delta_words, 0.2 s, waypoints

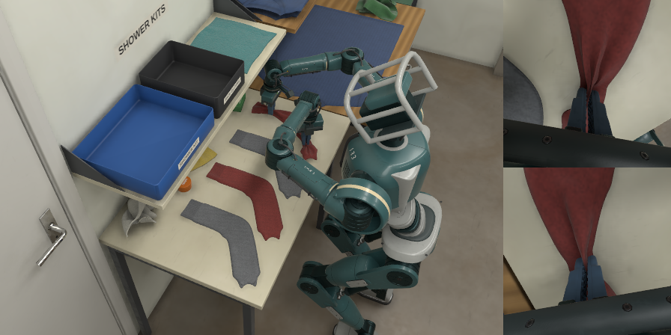R 67 1460 1567, -1 100 -1, -41 -1 -91, 4. L 194 1460 1395, 0 100 0, 99 0 15, 5. Base. Camera 2255, -1 76 65, 100 1 0

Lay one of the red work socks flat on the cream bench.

R right 2 up 6 tipaway 2 tipleft 4 open 1 L left 1 up 6 tipaway 0 close 1 B500500500
